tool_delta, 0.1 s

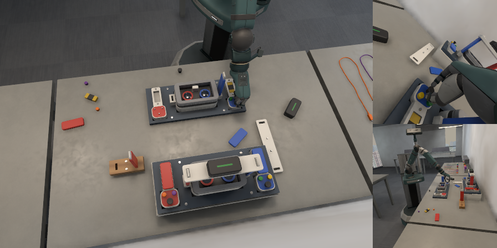R 219 768 424, -3 100 -3, 13 -3 -99, 10, tips 15 28 124, 16 63 126, 7 44 63. Base. Camera 826, 3 92 39, 100 -3 0

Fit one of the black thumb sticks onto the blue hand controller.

R500500491500500500506t500497500i500506500m500500504 B500500500
